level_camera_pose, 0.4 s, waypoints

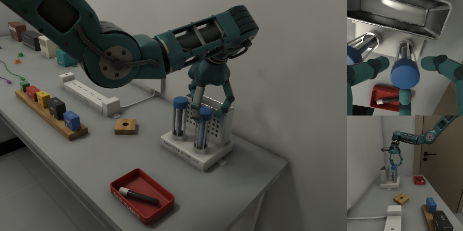R 95 354 621, 0 100 0, 50 0 -87, 51, tips 0 -34 152, 29 17 152, -29 17 152. Base. Camera 1352, 2 51 86, 100 -4 0
R524589405500600500550500413051t500500500i500500500m500500500 B500500500

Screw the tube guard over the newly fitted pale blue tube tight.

R524589405500600500547500412030t500513500i491495500m510494500
